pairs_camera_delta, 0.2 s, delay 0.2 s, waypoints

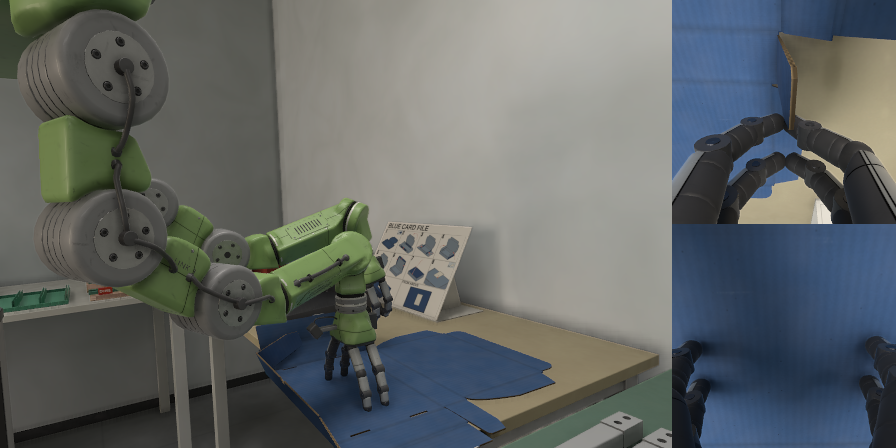R 36 311 856, 4 100 7, -47 -4 88, 126, tips 18 -74 146, 18 74 146, -18 74 146, -18 -74 147. L 103 221 1097, 27 95 19, -46 -4 89, 0, tips 18 6 147, 18 -7 148, -18 -5 147, -18 9 147. Base. Camera 388, -4 -100 -7

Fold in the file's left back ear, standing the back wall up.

R: position x=-1 y=+10 z=-1 rotation rx=-0.3 ry=-0.1 rz=+0.5 grip=-8 thumb thumb_x=+0 thumb_y=+4 thumb_z=+1 index index_x=+0 index_y=-2 index_z=+1 middle middle_x=+0 middle_y=+0 middle_z=+0 ring ring_x=+0 ring_y=+5 ring_z=+1 | L: position x=-10 y=-3 z=-6 rotation rx=+0.2 ry=-0.9 rz=+0.2 thumb thumb_x=+0 thumb_y=-3 thumb_z=-1 index index_x=+0 index_y=+5 index_z=-2 middle middle_x=+0 middle_y=+4 middle_z=-1 ring ring_x=+0 ring_y=-3 ring_z=-1 | base forward=+0 left=+1 turn_left=+0.0
